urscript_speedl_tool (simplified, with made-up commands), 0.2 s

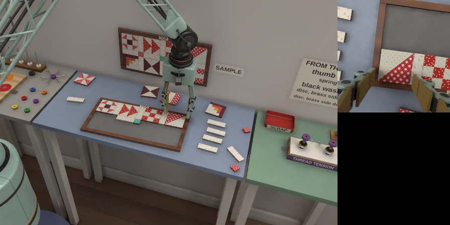R 68 915 1038, 0 100 0, -97 0 25, 82. Base. Camera 972, 2 67 74, 100 -3 0

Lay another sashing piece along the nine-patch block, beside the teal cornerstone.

speedl(in_tool([-0.011, -0.122, -0.058, 0.01, -0.01, 0.06]), a=5)
rq_move(127)
set_base([0.000, 0.000, 0.00])
